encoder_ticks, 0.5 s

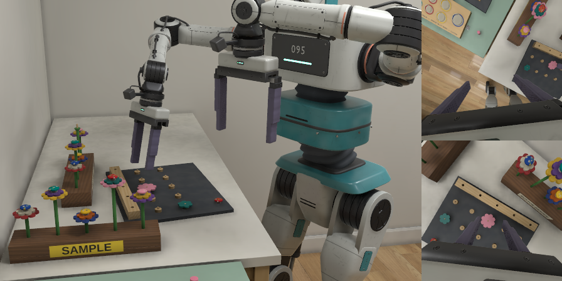R joints 100 54 -113 108 81 -67 54, 488 -260 96, 20 1 -98, 4 -100 0, 63. L joints 113 33 -96 94 -70 95 -108, 460 138 281, 0 0 -100, 17 -99 0, 128. Torso joints 379. Camera 1198 937 602, -60 -74 -30, -78 62 1
3190,2660,760,3280,2974,1286,2664,63,3332,2420,956,3123,1247,3127,814,128,379

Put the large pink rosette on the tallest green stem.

3155,2645,751,3289,2934,1312,2701,66,3332,2420,956,3123,1247,3127,814,128,379
